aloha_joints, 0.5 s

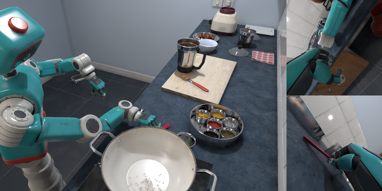R joints 59 -7 -61 39 -39 -88 96, 493 -97 25, 44 -55 -71, 50 -51 70, 0, tips 10 29 82, 10 38 83, 4 29 47, -7 26 42, -14 26 38. L joints 38 57 -28 133 72 -78 6, 298 120 82, 0 -1 -100, -64 77 0, 16, tips 10 -13 72, 11 -48 73, 4 -29 49, -6 -27 43, -14 -26 39. Torso joints 346. Camera 237 -654 655, 26 76 -60, 95 -32 0
[0.672, 1.001, -0.488, 2.320, 1.256, -1.361, 0.106, 0.25, 0.010, -0.013, 0.072, 0.011, -0.048, 0.073, 0.004, -0.029, 0.049, -0.006, -0.027, 0.043, -0.014, -0.026, 0.039, 1.030, -0.129, -1.056, 0.677, -0.687, -1.536, 1.678, 0.00, 0.010, 0.029, 0.082, 0.010, 0.038, 0.083, 0.004, 0.029, 0.047, -0.007, 0.026, 0.042, -0.014, 0.026, 0.038, 0.346]

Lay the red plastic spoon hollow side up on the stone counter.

[0.673, 1.001, -0.487, 2.320, 1.257, -1.362, 0.106, 0.25, 0.011, -0.013, 0.072, 0.011, -0.048, 0.073, 0.004, -0.029, 0.049, -0.007, -0.027, 0.043, -0.014, -0.026, 0.039, 1.065, -0.113, -1.148, 0.672, -0.588, -1.552, 1.704, 0.00, 0.011, 0.039, 0.078, 0.012, 0.027, 0.079, 0.004, 0.029, 0.044, -0.006, 0.026, 0.039, -0.014, 0.026, 0.034, 0.345]
